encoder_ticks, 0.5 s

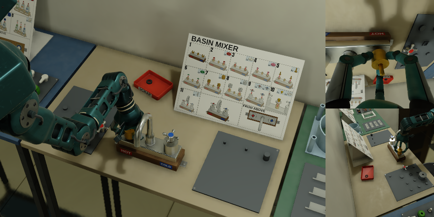R joints -10 25 66 -27 -97 -61, 542 53 90, 21 18 -96, 29 93 23, 37, tips 0 -27 152, 22 13 152, -24 14 152. Torso joints 838. Base. Camera -328 -642 1383, 58 37 -73, 54 -84 0
1934,2338,2793,1742,945,1356,37,0,-27,152,22,13,152,-24,14,152,838,0,0,2048

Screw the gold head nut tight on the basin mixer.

1919,2411,2667,1889,796,1896,22,0,-13,147,7,4,145,-7,4,145,838,0,0,2048
